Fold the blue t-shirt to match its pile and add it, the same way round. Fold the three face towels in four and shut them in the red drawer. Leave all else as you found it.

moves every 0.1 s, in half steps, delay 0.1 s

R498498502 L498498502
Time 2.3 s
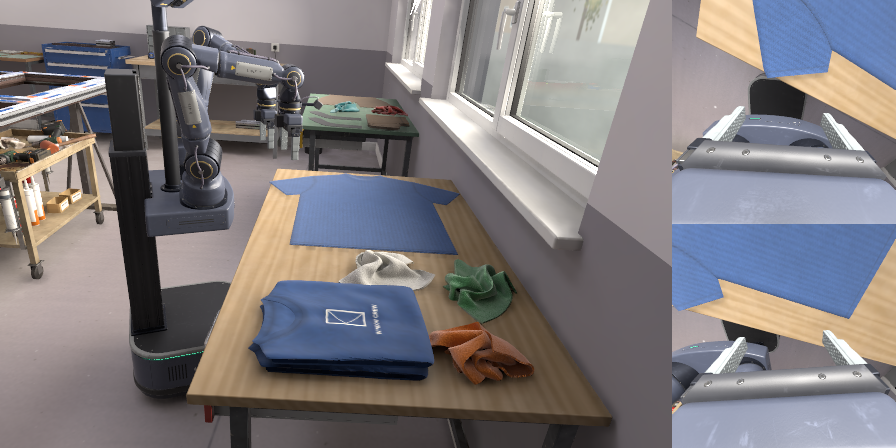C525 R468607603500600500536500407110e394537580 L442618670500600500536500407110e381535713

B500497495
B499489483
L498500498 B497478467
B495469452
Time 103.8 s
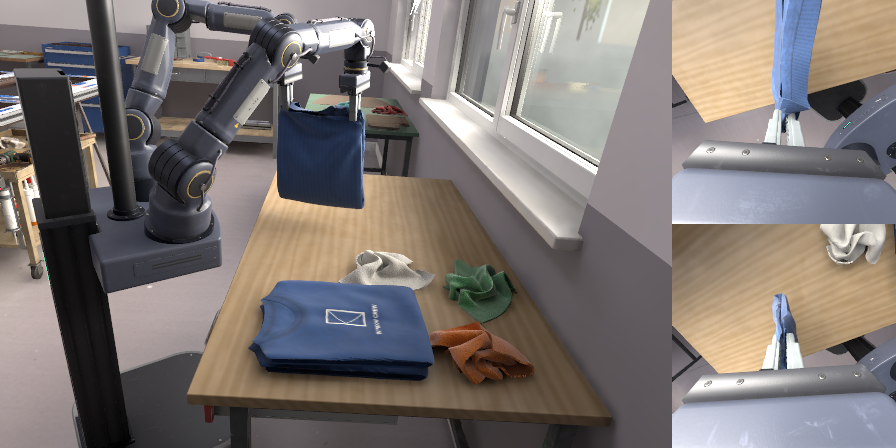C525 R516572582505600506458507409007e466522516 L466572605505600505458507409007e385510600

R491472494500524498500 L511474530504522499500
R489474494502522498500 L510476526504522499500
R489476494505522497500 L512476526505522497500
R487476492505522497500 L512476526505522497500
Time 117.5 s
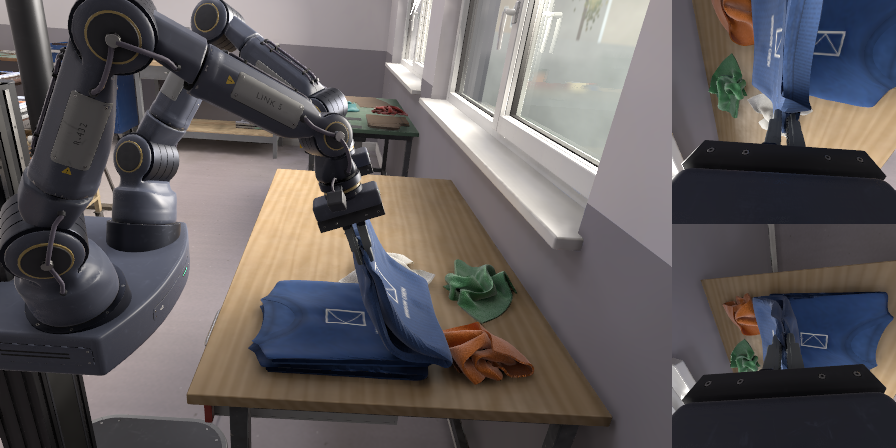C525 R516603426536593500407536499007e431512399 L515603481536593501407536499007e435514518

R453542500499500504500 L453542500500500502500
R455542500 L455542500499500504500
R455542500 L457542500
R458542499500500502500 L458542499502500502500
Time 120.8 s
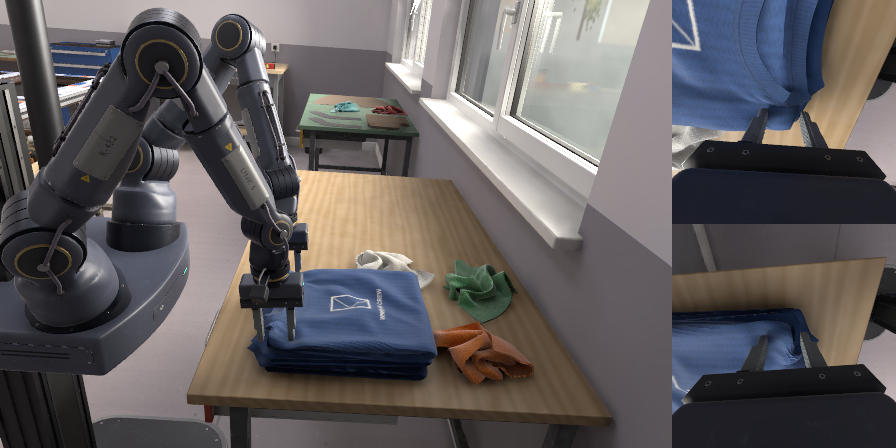C525 R478646426507600500400507498052e443519404 L477646481507600500400507499052e447521513

R490474500501500506500 L490474500499500508500
R492462501501500506500 L491462503501500506500
R494450499499500506504 L493452503501500504504
R496438497499500504500 L496438501499500504500
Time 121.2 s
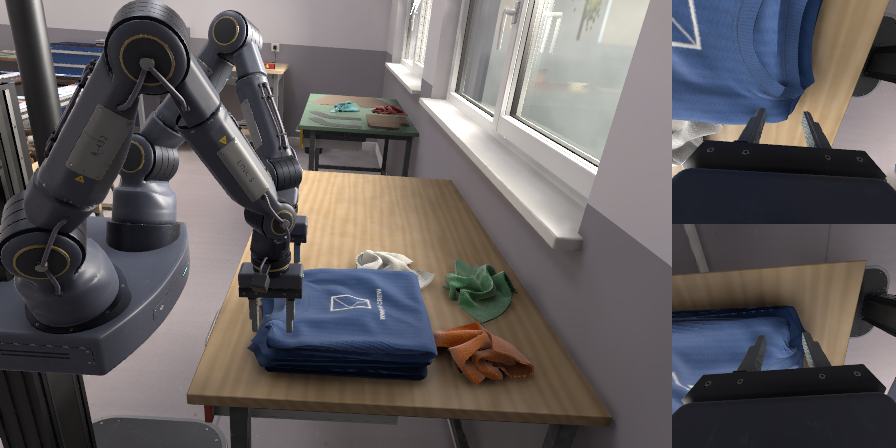C525 R477640426502600500400502499056e440517400 L476640481502600500400502499056e444520516

R496434497499500504500 L498434502499500504500
R496456497 L498456502
hold
hold
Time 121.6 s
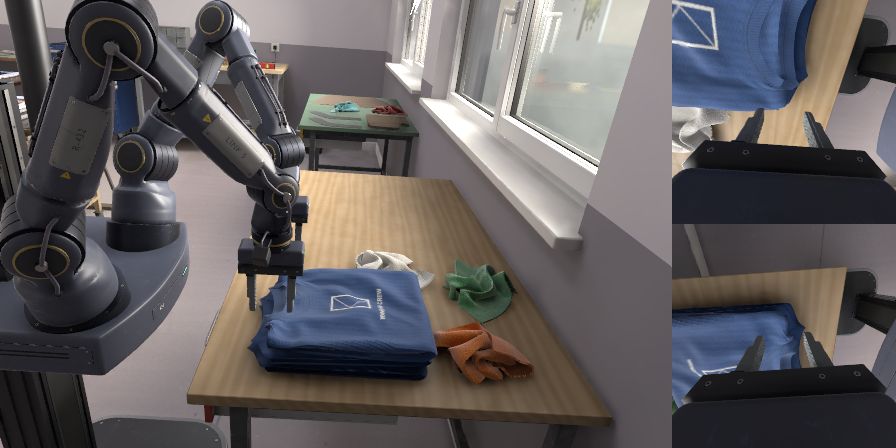C525 R476629426500600500400500499056e432513396 L475629481500600500400500499056e437516521

hold
hold
hold
R502486500500494498500 L501486506500492498500
R506472501501484496505 L503472515499484496505
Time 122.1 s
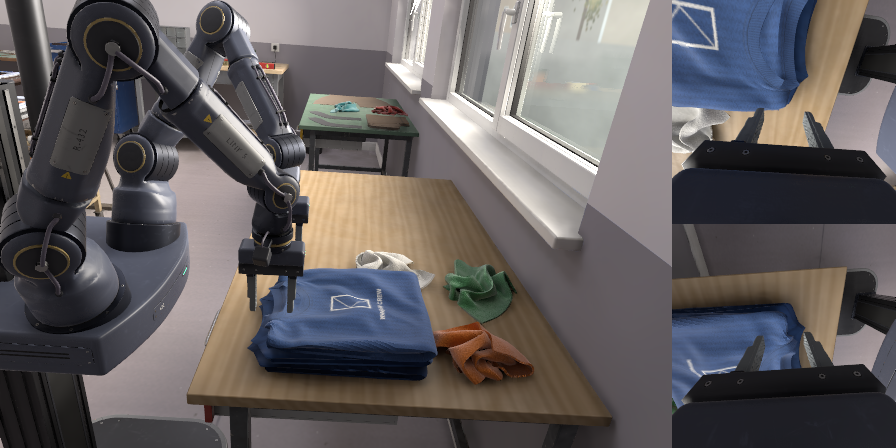C525 R476630426500600500400500499056e432513396 L476630481500600500400500499056e437516521

R508458503499476494500 L508458524497476493500
R511450504497470491509 L513450531497468491509
R517448507498466489500 L516448533497466491500
R519450507498464489507 L519448532497466491513
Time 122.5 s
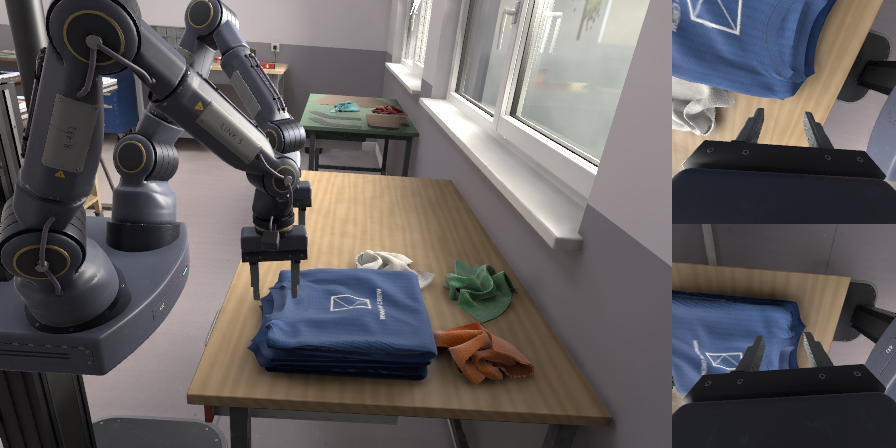C525 R478622426504600499402504482061e427511393 L478622486505600499402505482056e429512525

R519454507497466491500 L519454528497466491500
R521458508497466491503 L522458524499466492500
R523464508496466491500 L527464519498466489500
R525468509494468491503 L530468515494466491505
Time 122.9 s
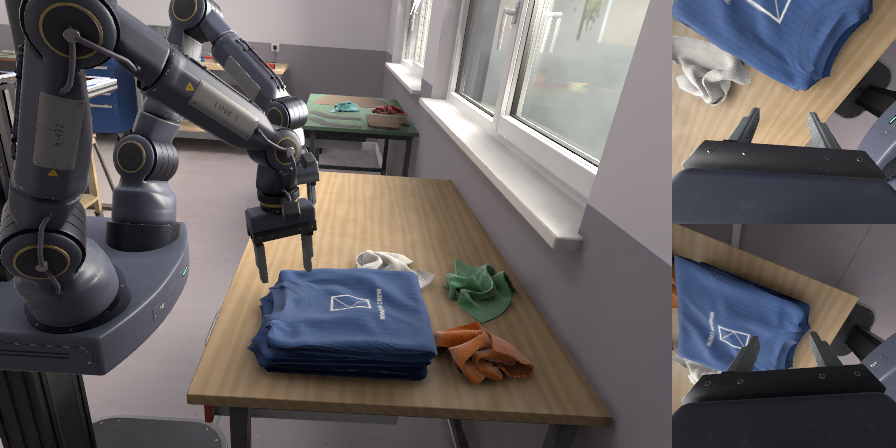C525 R483611428512599500411510456071e423510390 L483611492512599499411510456069e421510528

R527468511492468488500 L534468516492466490500
R528468511490468488500 L534470514490468490500
R532470512490466490500 L536470513490468488500
R534472512490468490505 L536472515492468488505
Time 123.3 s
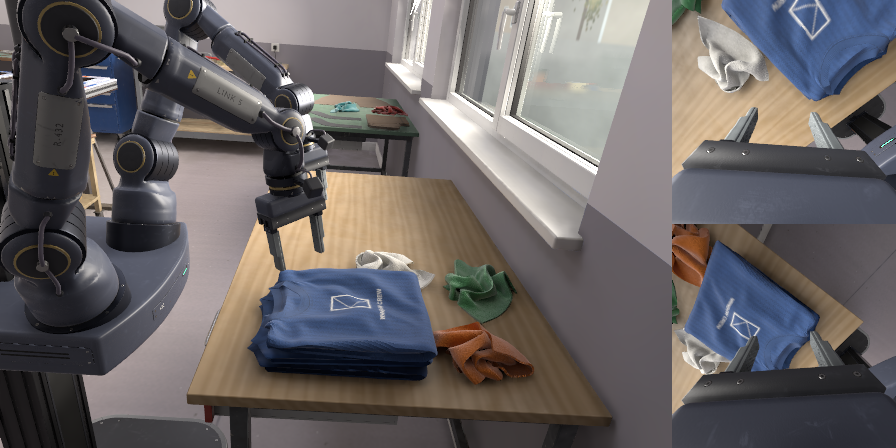C525 R489604430520598497425514435074e422509390 L490605495519598497425513435074e418509529

R538472513490468488500 L540472515490468488500
R538474515490468488500 L540472515490468488500
R540476515490468490500 L540474517490468490500
R544476518490468490505 L542476516490468490505
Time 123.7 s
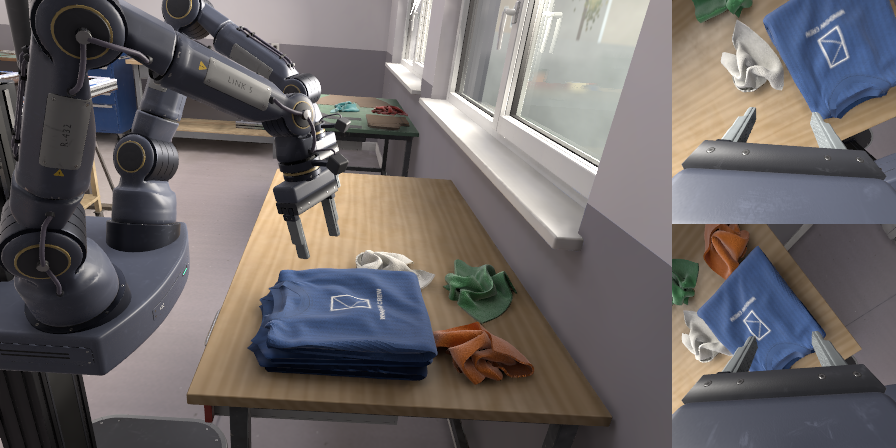C525 R498599433528596496445513418079e424510392 L499599499528596496445513418079e417509529

R545478518490468488500 L545478518490468490500
R547480519490468488500 L545480518490468488500
R549482519490468488500 L545482518490468488500
R551484521490468490505 L547484521490468488505
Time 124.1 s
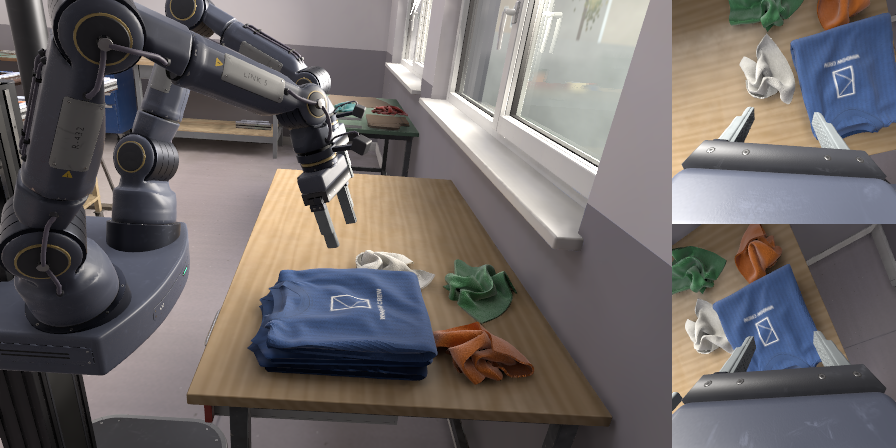C525 R508594437537593496468509406084e429511394 L509594503536593496467509406084e419509528

R553486524490468490500e533518506 L551486521490468488500
R553490524490470488500 L549490521490468490500
R544494518494476491500 L538494515493474493500
R530494514495482493500 L526494513495482493500
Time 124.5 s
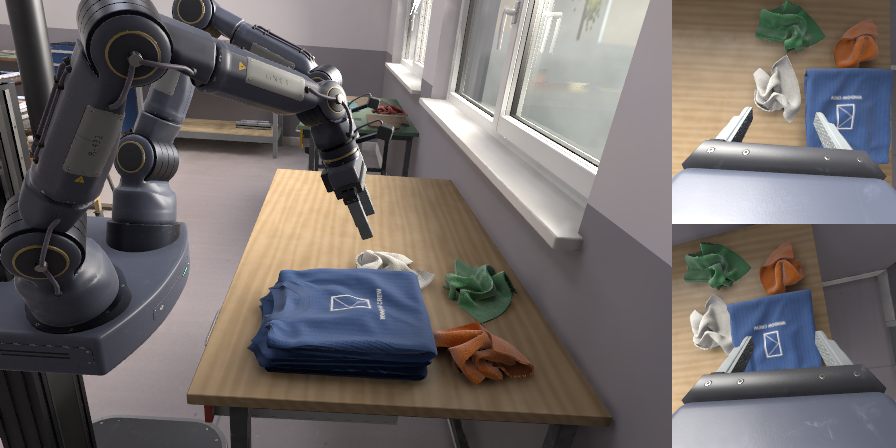C525 R520592442544590498492502400089e436515396 L521592507544590499492502400089e423510526

R513496506497490495500 L513496506
R502498502
hold
L498498500500500500500
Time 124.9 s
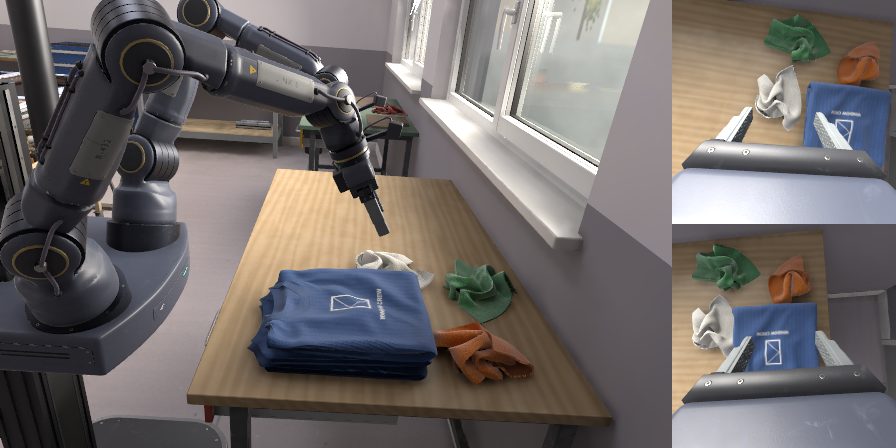C525 R525591444547588500500500400089e438516397 L524591509547588500500500400089e425511525

B501501500
B505508501
B512520502
B520533503
